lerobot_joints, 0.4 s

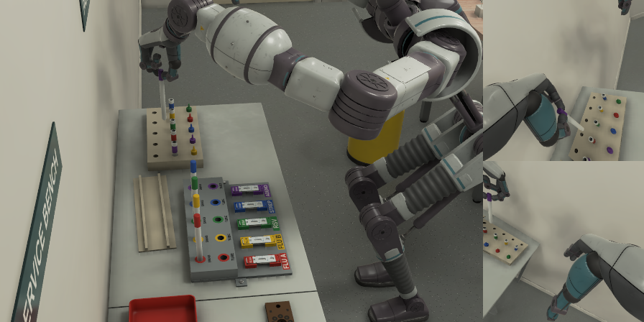R joints 142 52 -74 121 79 -96 66, 659 -160 283, 0 0 -100, 100 0 0, 119, tips 21 -14 152, 30 130 154, 6 130 155. L joints 142 53 -89 96 99 -62 3, 818 197 219, 4 -4 -100, -75 66 -6, 2, tips 24 -41 133, 27 -70 136, 9 -56 81. Torso joints 288. Camera 792 1739 1014, -10 -82 -57, -99 11 1
{"right_j1.pos": 142.4, "right_j2.pos": 52.4, "right_j3.pos": -73.6, "right_j4.pos": 120.9, "right_j5.pos": 79.5, "right_j6.pos": -96.2, "right_j7.pos": 66.3, "right_grip.pos": 100, "right_thumb_x.pos": 21.3, "right_thumb_y.pos": -13.6, "right_thumb_z.pos": 151.9, "right_index_x.pos": 29.9, "right_index_y.pos": 129.6, "right_index_z.pos": 153.6, "right_middle_x.pos": 5.8, "right_middle_y.pos": 130.3, "right_middle_z.pos": 154.5, "left_j1.pos": 141.6, "left_j2.pos": 52.8, "left_j3.pos": -89.0, "left_j4.pos": 95.6, "left_j5.pos": 99.0, "left_j6.pos": -62.4, "left_j7.pos": 2.7, "left_grip.pos": 1, "left_thumb_x.pos": 23.8, "left_thumb_y.pos": -40.8, "left_thumb_z.pos": 133.3, "left_index_x.pos": 27.1, "left_index_y.pos": -70.1, "left_index_z.pos": 135.6, "left_middle_x.pos": 8.8, "left_middle_y.pos": -55.7, "left_middle_z.pos": 81.0, "t1.pos": 287.7}

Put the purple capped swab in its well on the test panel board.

{"right_j1.pos": 142.4, "right_j2.pos": 52.4, "right_j3.pos": -73.7, "right_j4.pos": 121.0, "right_j5.pos": 79.4, "right_j6.pos": -96.3, "right_j7.pos": 66.3, "right_grip.pos": 100, "right_thumb_x.pos": 21.2, "right_thumb_y.pos": -13.5, "right_thumb_z.pos": 151.9, "right_index_x.pos": 30.0, "right_index_y.pos": 129.5, "right_index_z.pos": 153.6, "right_middle_x.pos": 5.7, "right_middle_y.pos": 130.2, "right_middle_z.pos": 154.5, "left_j1.pos": 141.0, "left_j2.pos": 62.2, "left_j3.pos": -87.4, "left_j4.pos": 96.5, "left_j5.pos": 103.3, "left_j6.pos": -65.4, "left_j7.pos": -6.2, "left_grip.pos": 0, "left_thumb_x.pos": 24.0, "left_thumb_y.pos": -44.1, "left_thumb_z.pos": 132.3, "left_index_x.pos": 27.3, "left_index_y.pos": -66.7, "left_index_z.pos": 134.1, "left_middle_x.pos": 8.8, "left_middle_y.pos": -55.8, "left_middle_z.pos": 80.9, "t1.pos": 288.3}
